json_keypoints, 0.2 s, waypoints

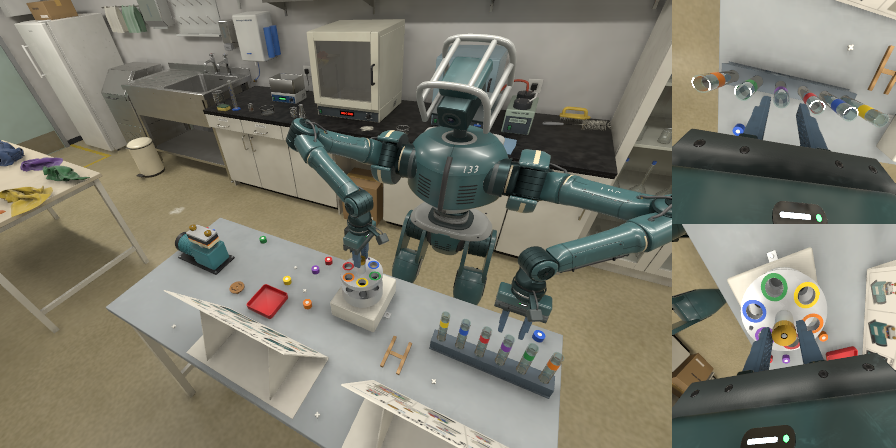R 386 -168 228, 0 -1 -100, 100 -8 0, 33. L 414 265 183, 17 0 -98, -1 -100 0, 36. Base. Camera 1017 163 943, -66 -42 -63, -49 87 -8
{"right": {"points": [385.6, -167.1, 347.8, 359.6, -165.8, 227.7, 412.3, -170.1, 227.9]}, "left": {"points": [392.8, 265.1, 300.9, 413.2, 237.4, 182.6, 413.8, 293.0, 182.8]}, "base": [0.0, 0.0, 0.000]}

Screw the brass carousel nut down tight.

{"right": {"points": [385.5, -167.4, 348.7, 355.9, -169.2, 228.5, 416.3, -167.2, 228.8]}, "left": {"points": [392.4, 265.2, 301.6, 412.8, 237.3, 183.4, 413.4, 292.9, 183.4]}, "base": [0.4, 0.2, 0.000]}
